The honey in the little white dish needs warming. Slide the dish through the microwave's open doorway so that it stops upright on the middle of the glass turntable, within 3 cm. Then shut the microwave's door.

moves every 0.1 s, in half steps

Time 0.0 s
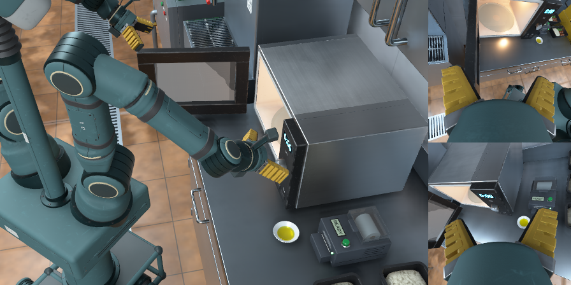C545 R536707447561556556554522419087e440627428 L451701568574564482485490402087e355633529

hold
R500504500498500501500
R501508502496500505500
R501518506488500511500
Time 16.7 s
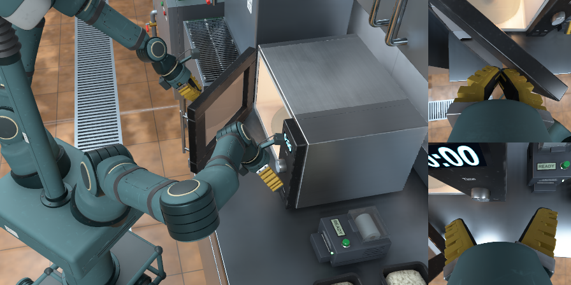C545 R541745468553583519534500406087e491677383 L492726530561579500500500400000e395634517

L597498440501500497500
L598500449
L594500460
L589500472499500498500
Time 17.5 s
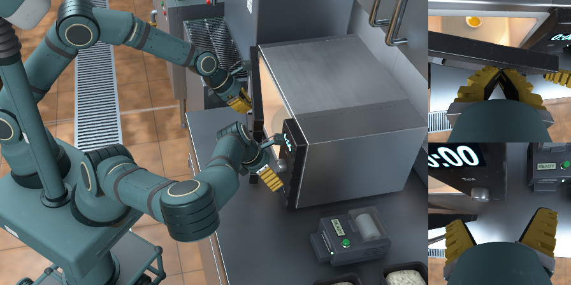C545 R541745468553583519534500406087e491677383 L526726517563578500500500400000e423648500

L555500500499500498500e537534496
L548500501
L542500502501500497500
L533498502
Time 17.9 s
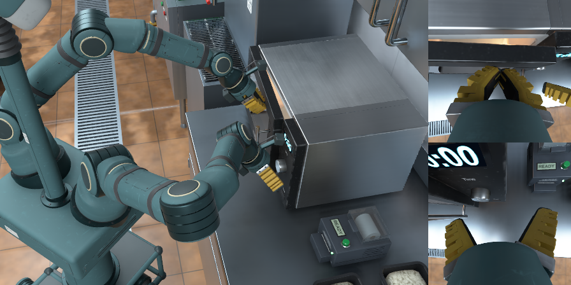C545 R541745468553583519534500406087e491677383 L537726517564577500500500400000e430655499

L523500501
L516500500
L512500500
L505500502
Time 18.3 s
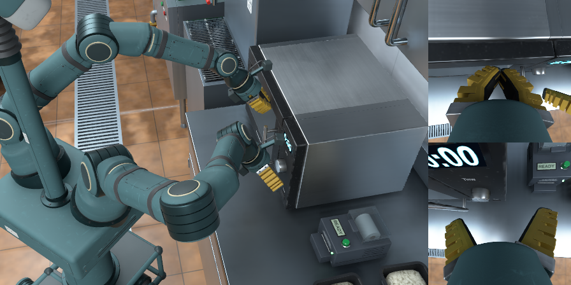C545 R541745468553583519534500406087e491677383 L540726517564577501500500400000e432658498

hold
hold
hold
L489494497
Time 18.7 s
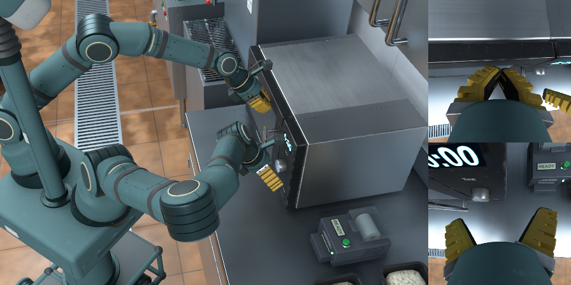C545 R541745468553583519534500406087e491677383 L540726518564577501501500400000e433658499

L474488494499500503540
L449474489498500505540
L429466486500500509540
L422462483500500509540
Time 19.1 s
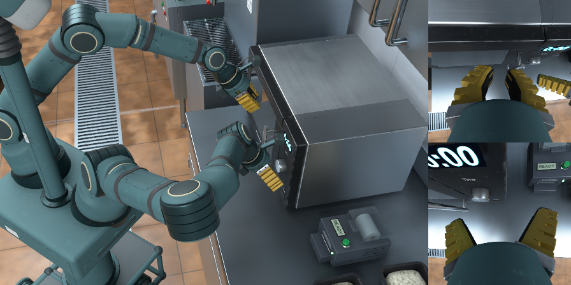C545 R541745468553583519534500406087e491677383 L529720515561579500500500400036e425650497

L430468484500500509540
L450478491499500507540
L469486494501500506528
L486494496500500504500
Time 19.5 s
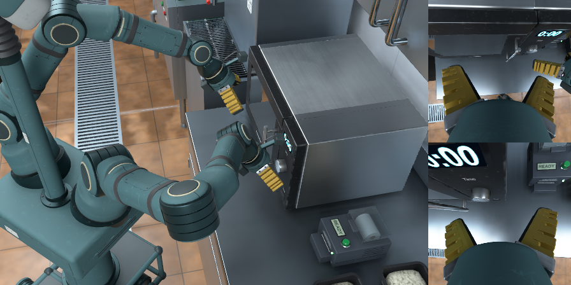C545 R541745468553583519534500406087e491677383 L520716514558581500501500400087e417643494

hold
hold
L501500502
hold
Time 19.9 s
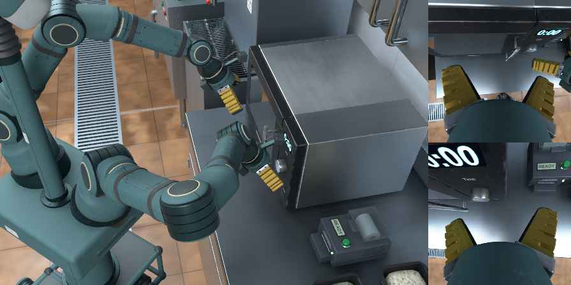C545 R541745468553583519534500406087e491677382 L520716513557582500500500400087e416643493

hold
hold
hold
hold
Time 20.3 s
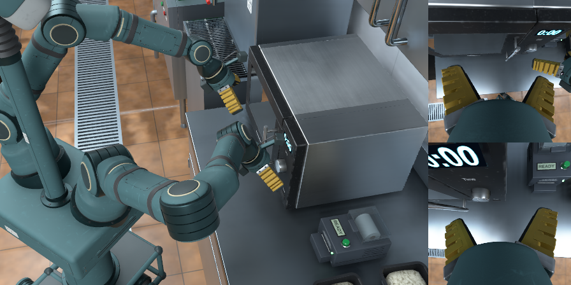C545 R541745468553583519534500406087e491677383 L520716513557582500500500400087e416643493

hold
hold
hold
hold
